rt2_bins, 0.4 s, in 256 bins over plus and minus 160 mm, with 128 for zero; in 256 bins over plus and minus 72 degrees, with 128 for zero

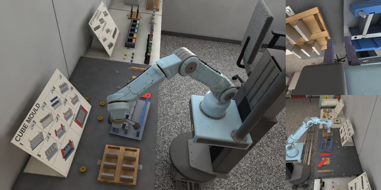R 599 309 112, 0 -1 -100, -6 -100 1, 22. Base. Camera 511 857 928, -1 -70 -71, -99 -8 10

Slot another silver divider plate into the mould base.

0 135 193 121 128 128 133 175 128 128 128
